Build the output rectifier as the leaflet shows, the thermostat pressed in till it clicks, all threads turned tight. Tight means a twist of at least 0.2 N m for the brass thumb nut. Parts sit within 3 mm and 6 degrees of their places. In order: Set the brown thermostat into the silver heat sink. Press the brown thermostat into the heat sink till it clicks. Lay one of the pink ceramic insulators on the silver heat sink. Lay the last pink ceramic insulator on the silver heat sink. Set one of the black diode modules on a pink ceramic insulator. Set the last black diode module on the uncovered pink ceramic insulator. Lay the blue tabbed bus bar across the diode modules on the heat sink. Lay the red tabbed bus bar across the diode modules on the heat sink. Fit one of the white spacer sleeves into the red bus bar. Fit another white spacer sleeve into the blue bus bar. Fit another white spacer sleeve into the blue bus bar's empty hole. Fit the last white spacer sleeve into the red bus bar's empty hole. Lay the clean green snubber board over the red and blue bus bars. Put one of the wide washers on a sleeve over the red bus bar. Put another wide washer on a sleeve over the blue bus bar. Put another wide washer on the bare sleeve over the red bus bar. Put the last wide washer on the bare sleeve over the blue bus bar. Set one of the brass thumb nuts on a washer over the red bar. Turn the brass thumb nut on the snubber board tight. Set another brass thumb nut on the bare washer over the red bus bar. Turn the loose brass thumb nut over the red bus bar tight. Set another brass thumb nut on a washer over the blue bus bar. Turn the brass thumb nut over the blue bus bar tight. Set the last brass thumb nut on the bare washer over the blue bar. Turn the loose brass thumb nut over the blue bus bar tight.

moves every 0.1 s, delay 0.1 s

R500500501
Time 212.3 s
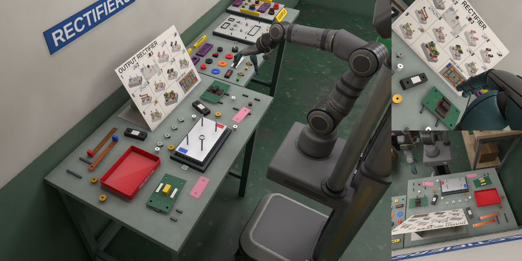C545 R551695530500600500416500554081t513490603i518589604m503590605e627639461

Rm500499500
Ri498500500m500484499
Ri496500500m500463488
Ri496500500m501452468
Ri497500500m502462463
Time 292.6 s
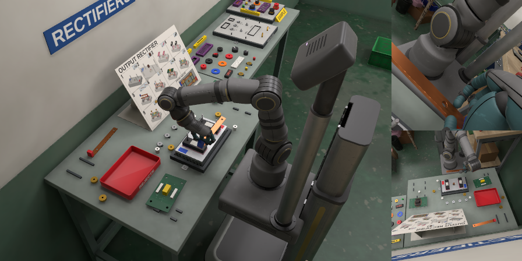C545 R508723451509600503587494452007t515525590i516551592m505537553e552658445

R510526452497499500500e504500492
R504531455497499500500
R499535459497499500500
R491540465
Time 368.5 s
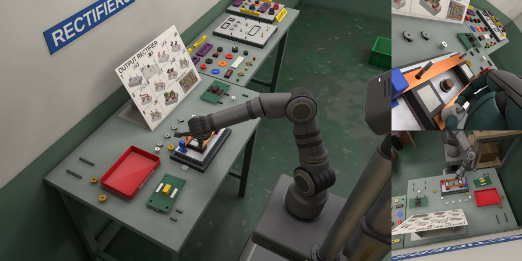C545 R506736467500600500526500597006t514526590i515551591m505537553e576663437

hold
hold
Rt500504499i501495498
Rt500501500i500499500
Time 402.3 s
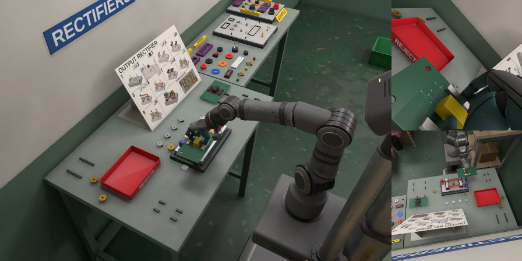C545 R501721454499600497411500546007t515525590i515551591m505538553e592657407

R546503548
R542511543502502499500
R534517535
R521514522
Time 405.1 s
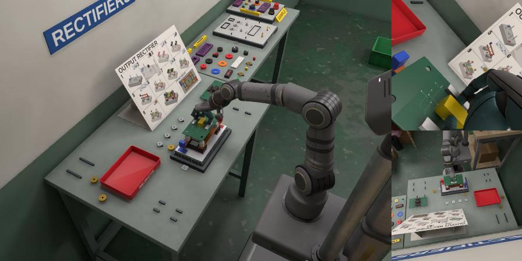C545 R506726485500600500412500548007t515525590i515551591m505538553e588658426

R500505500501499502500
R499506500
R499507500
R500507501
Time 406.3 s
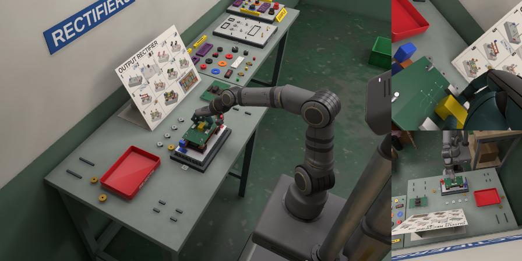C545 R506732485498600501412498548007t515525590i515551591m505538553e588658427

hold
Rt500503499i501496499
R500499501t500500501i500499500
Rt500499500i500501500
Rt500498500i500502500
Rt500497500i500503500
Rt500497500i500503499
Rt499493500i499508499m500499503
Rt499495500i499507500m500499506
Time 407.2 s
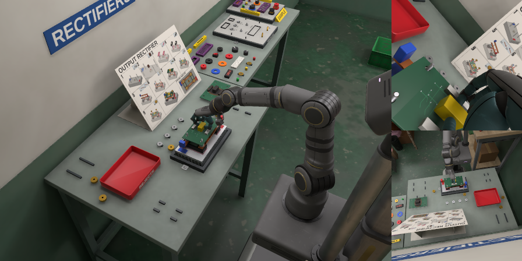C545 R506732485498600501412498548012t515522591i515555592m505538553e588658427

Rm500498506
Rm500500505
R497491503500504500500m500500504
R492476507500510500500
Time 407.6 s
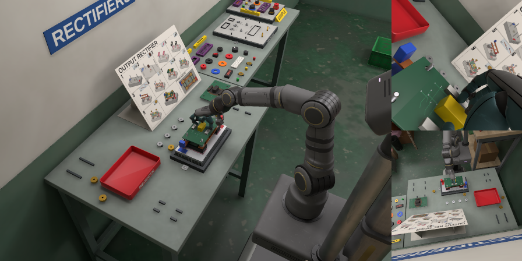C545 R506732485498600501412498548019t514517591i514561592m505536559e588658427

R482472515499520499500
R470483525499531499500
R460500534499541499500e458516527
R453519539500547500500e440526529
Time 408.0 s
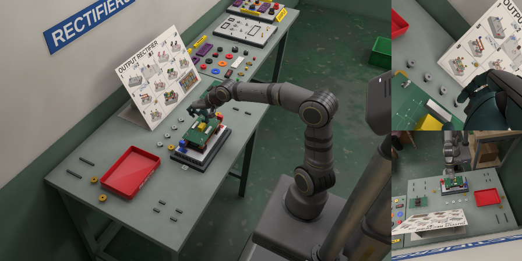C545 R501725489499600500423499564020t514517591i514561592m505536562e585659429

R451533540501549500500
R455547538501546499500
R461554532501541499500
R473555523501532500500
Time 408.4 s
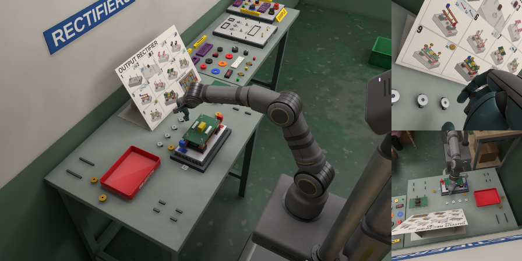C545 R488731500500600499461501592020t514517591i514561592m505536562e563670440

R484549514501522500500
R493533507501512501500
hold
hold
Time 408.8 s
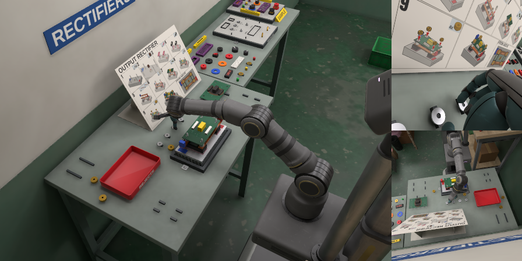C545 R478750508501600500498500600020t514517591i514561592m505536562e548686444

R500501500500501500500
hold
hold
hold
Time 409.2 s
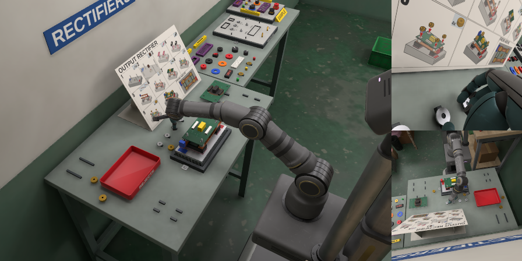C545 R478751508500600500500500600020t514517591i514561592m505536562e547687444

R501499500
hold
R500504500
R499513500500499500500
R499517501
hold
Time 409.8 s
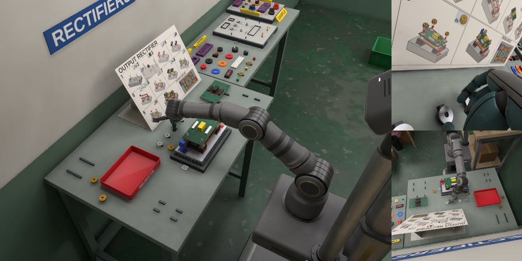C545 R478754508500600500499500600020t514517591i514561592m505536562e547688444

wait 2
R500500500
hold
Rt500505500i500495500
hold
Ri500495500
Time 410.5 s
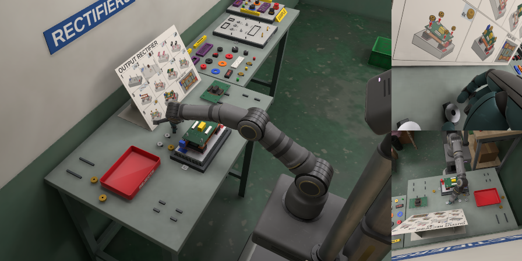C545 R478756508500600500499500600019t514517591i514561592m505536562e547689444

Rt500503500i500495500
Ri500495500
Rt500502500i500495500
Rt501502500i501495500
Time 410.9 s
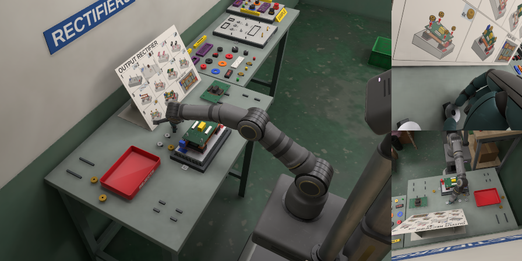C545 R478756508500600500499500600010t514522591i515554592m505536562e547689444

Rt501503500i501495500
Rt500500499i500498499
Rt500503498i501497498m500500499
Rt500505497i501495497m500500497
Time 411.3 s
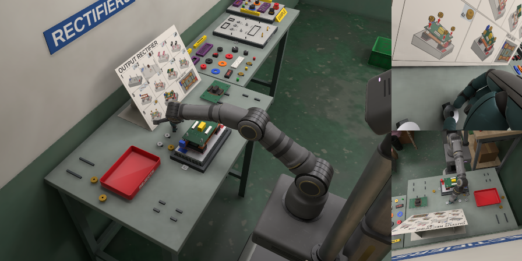C545 R478756508500600500499500600009t514523591i515551593m505536562e547689444

hold
R501498500t501506497i501494497m500500497
R501494501m500500497
R502483500500503500500i501493497
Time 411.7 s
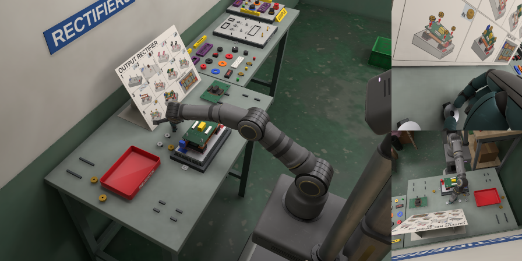C545 R478756508500600500499500600008t514524591i515552592m506536559e547689444

R505468498500508500500
R515454494500518500500t500505498m500500497
R529444488500529500500
R545444481500540500500t500506498i501492496
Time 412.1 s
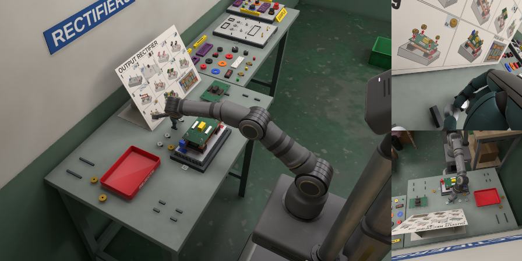C545 R479749508500600500504500600008t515524591i515552592m506536557e548687443

R558451475500549500500t500506497m500501498
R567462471499556500500
R572473469499560499500
R570484470499558499500
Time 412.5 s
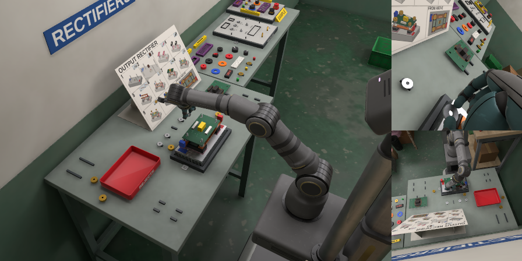C545 R497730500499600500557500583008t515524591i515552592m506537553e552678437

R563496473499552499500
R547503480500539499500
R527504489500523498500
hold
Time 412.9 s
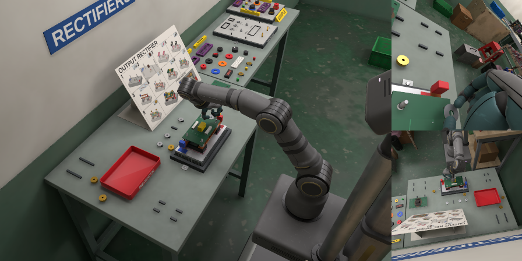C545 R518727491499600501594501535009t515524591i515552592m506538553e559671434

R503501499
hold
R501500500499500500500
hold
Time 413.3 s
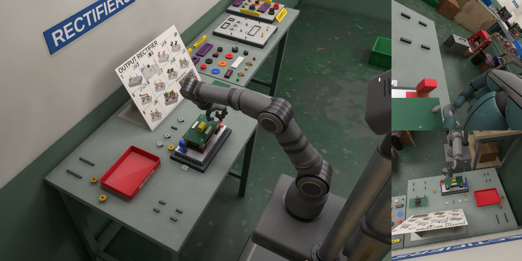C545 R521727489500600501596500526009t515524591i515552592m506538553e559670434

hold
R501501507
R502503512
R502506512
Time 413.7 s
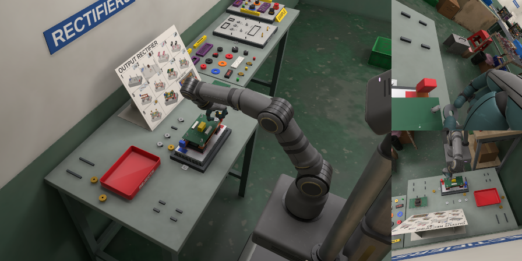C545 R521727490500600500596500527009t515524591i515552592m506538553e559671434

R501507507
R500507502
R500507501
R500507500
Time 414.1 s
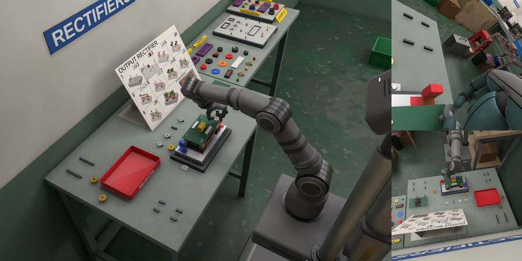C545 R521729493500600500596500526009t515524591i515552592m506538553e558672436

R500508500e502500503
R500508500
R500508501
hold
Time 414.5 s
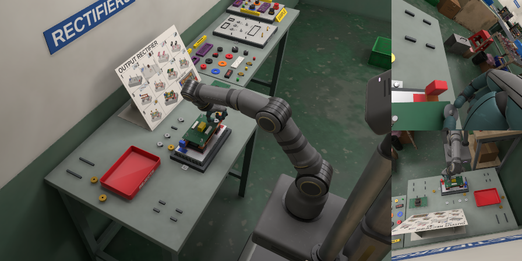C545 R521732492500600500596500527009t515524591i515552592m506538553e558672436

hold
hold
hold
Rt500503499i501496498
Rt500499500i500499500
